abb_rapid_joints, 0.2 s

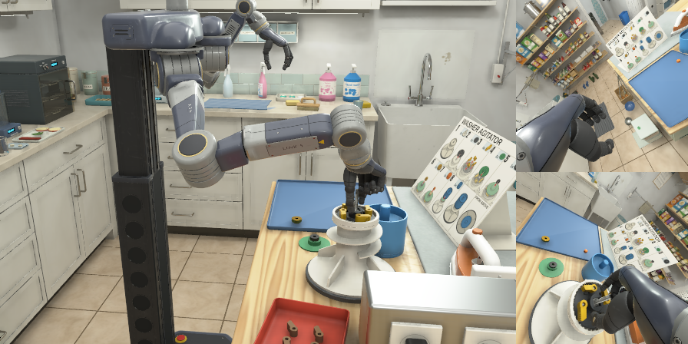R joints 64 65 -67 72 91 -83 -60, 518 -335 196, 0 0 -100, 48 88 0, 28, tips 15 18 124, 15 78 125, 6 45 80, -10 41 66, -22 40 59. L joints 104 73 -35 116 94 -110 5, 282 420 406, 0 0 -100, -100 0 0, 40, tips 15 -19 124, 21 -74 125, 4 -75 125, -12 -75 122, -27 -77 109. Torso joints 746. Base. Camera 399 -1359 635, -10 94 -34, 99 10 0
T_ROB_R: MoveAbsJ [63.6,65.2,-67.4,71.9,91.0,-83.1,-60.0], vmax, fine, tool0;
T_ROB_R: g_MoveTo 28.0;
T_ROB_R: Set_thumb [14.5,18.4,124.1];
T_ROB_R: Set_index [15.4,77.5,125.3];
T_ROB_R: Set_middle [5.5,45.3,80.0];
T_ROB_R: Set_ring [-9.7,40.6,66.1];
T_ROB_R: Set_little [-21.5,39.7,58.7];
T_ROB_L: MoveAbsJ [103.7,73.4,-34.6,116.4,94.0,-109.6,5.3], vmax, fine, tool0;
T_ROB_L: g_MoveTo 39.9;
T_ROB_L: Set_thumb [15.2,-19.5,123.9];
T_ROB_L: Set_index [21.0,-74.2,125.1];
T_ROB_L: Set_middle [4.1,-74.6,125.2];
T_ROB_L: Set_ring [-12.4,-74.9,121.7];
T_ROB_L: Set_little [-27.4,-77.3,109.5];
Set_torso [746.0];
Set_base [0.0,0.0,0.0];

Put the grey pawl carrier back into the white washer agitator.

T_ROB_R: MoveAbsJ [63.6,69.7,-66.1,73.6,94.1,-85.4,-56.4], vmax, fine, tool0;
T_ROB_R: g_MoveTo 27.4;
T_ROB_R: Set_thumb [15.1,16.8,124.2];
T_ROB_R: Set_index [15.2,77.7,125.3];
T_ROB_R: Set_middle [5.6,44.1,76.4];
T_ROB_R: Set_ring [-9.8,40.6,65.5];
T_ROB_R: Set_little [-21.6,38.7,59.5];
T_ROB_L: MoveAbsJ [103.8,73.5,-34.4,116.4,94.1,-109.6,5.3], vmax, fine, tool0;
T_ROB_L: g_MoveTo 40.2;
T_ROB_L: Set_thumb [15.3,-19.2,124.0];
T_ROB_L: Set_index [21.0,-73.4,125.4];
T_ROB_L: Set_middle [4.1,-75.2,124.9];
T_ROB_L: Set_ring [-12.4,-74.7,121.7];
T_ROB_L: Set_little [-27.2,-77.7,109.4];
Set_base [0.0,-0.1,0.0];
